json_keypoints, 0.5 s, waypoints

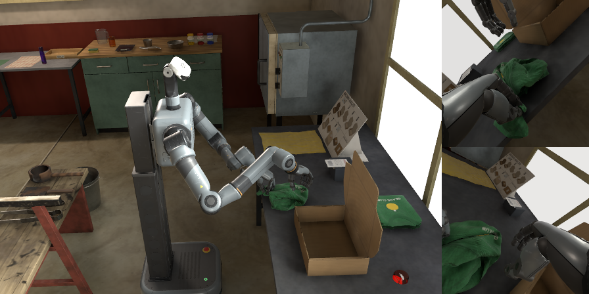R 611 -227 141, 5 4 -100, 82 56 6, 42, tips 17 18 124, 26 76 124, 6 76 124, -15 76 121. L 478 -98 25, 2 -1 -100, -98 19 -3, 0, tips 16 -38 124, 24 -54 126, 6 -54 124, -13 -48 121. Base. Camera 273 -1769 1210, 0 88 -48, 100 -2 -4
{"right": {"points": [605.2, -231.0, 260.8, 585.4, -244.1, 139.2, 636.5, -209.3, 142.9], "thumb": [17.2, 17.8, 123.6], "index": [26.2, 76.1, 124.4], "middle": [5.6, 76.4, 124.3], "ring": [-15.2, 75.7, 120.8]}, "left": {"points": [475.4, -96.8, 144.5, 468.6, -96.0, 24.3, 488.2, -99.8, 24.8], "thumb": [15.6, -38.4, 123.8], "index": [24.0, -53.6, 125.8], "middle": [5.6, -54.3, 123.8], "ring": [-12.7, -48.1, 121.2]}, "base": [0.0, 0.0, 0.000]}

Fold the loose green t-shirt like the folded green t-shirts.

{"right": {"points": [605.0, -230.7, 261.2, 585.3, -243.8, 139.6, 636.3, -209.0, 143.2], "thumb": [17.2, 18.0, 123.6], "index": [26.3, 76.2, 124.4], "middle": [5.6, 76.9, 124.8], "ring": [-15.7, 75.7, 120.8]}, "left": {"points": [476.1, -68.5, 181.8, 469.1, -67.1, 61.6, 488.7, -71.1, 62.1], "thumb": [22.0, -73.2, 106.2], "index": [22.0, -30.7, 114.9], "middle": [5.6, -46.1, 119.9], "ring": [-12.2, -47.6, 121.0]}, "base": [0.3, 0.0, 0.000]}
